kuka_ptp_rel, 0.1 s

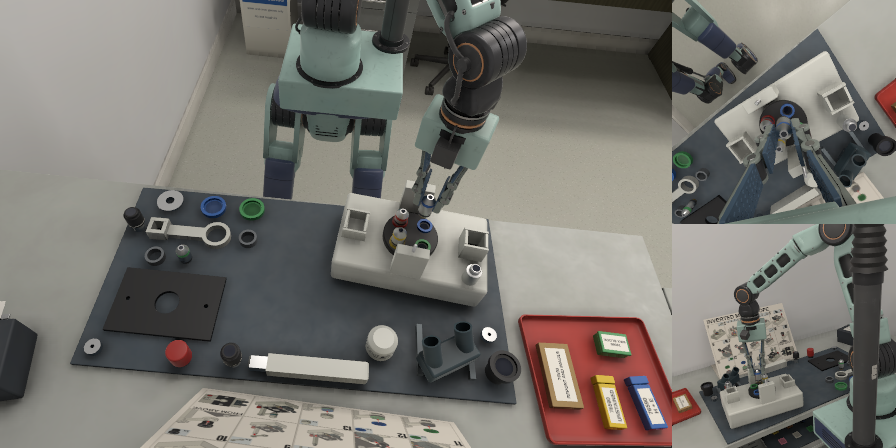R joints 6 18 42 113 -14 54 -115, 392 209 187, 0 0 -100, 38 93 0, 23. Torso joints 356. Base. Camera 862 56 767, -56 -1 -83, -9 99 5

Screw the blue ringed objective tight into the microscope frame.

PTP_REL {A1 -0.53, A2 0.72, A3 -0.25, A4 0.59, A5 -0.79, A6 -1.20, A7 0.58}
GRIP(18.3)
